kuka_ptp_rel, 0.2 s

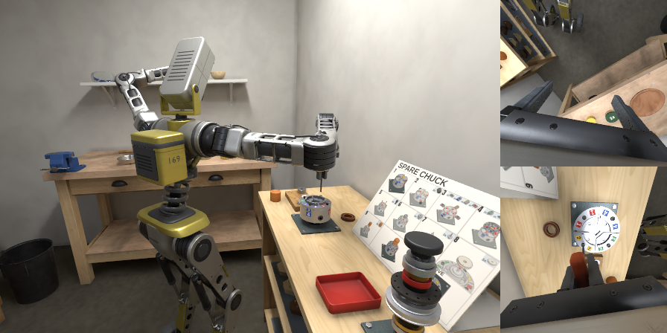R joints 67 86 -57 110 93 -99 -36, 358 -415 183, 1 2 -100, -87 50 0, 15. L joints -3 132 30 102 137 -100 29, 331 316 410, 0 0 -100, 0 100 0, 110. Torso joints 435. Base. Camera -552 -799 509, 74 60 -28, 62 -78 -3

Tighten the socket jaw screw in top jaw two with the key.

R: PTP_REL {A1 -0.39, A2 -0.65, A3 1.14, A4 -0.28, A5 -0.22, A6 -1.47, A7 -24.35}
R: GRIP(0.0)
